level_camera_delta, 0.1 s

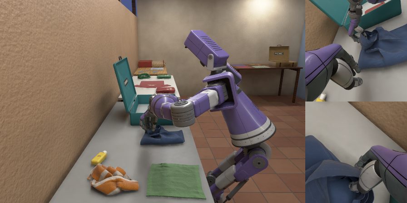R -50 630 1477, 17 99 0, -98 17 -2, 23, tips 15 26 125, 21 64 126, 4 64 126, -12 65 122. L -12 526 1222, 0 100 0, 39 0 -92, 12, tips 15 -33 124, 21 -60 125, 4 -60 125, -13 -61 122. Base. Camera 683, -1 28 96, 100 2 0

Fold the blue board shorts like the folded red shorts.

R498498500500500500491t500506500i500496500m500497500r500497500 L500500500500500500501t500500500i500499500m500500500r500500500
